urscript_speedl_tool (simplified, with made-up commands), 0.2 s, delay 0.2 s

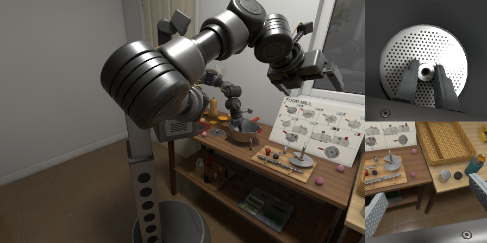R 339 127 486, 74 60 31, 56 -29 -77, 110. L 374 564 1054, 35 93 -14, -36 -1 -93, 20. Base. Camera 623, -1 41 91, 100 2 0

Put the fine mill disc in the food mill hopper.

right: speedl(in_tool([0.000, 0.000, 0.000, 0.00, 0.00, 0.00]), a=5)
right: rq_move(0)
left: speedl(in_tool([0.000, 0.000, 0.000, 0.00, 0.00, 0.00]), a=5)
left: rq_move(175)
set_base([0.000, 0.000, 0.00])
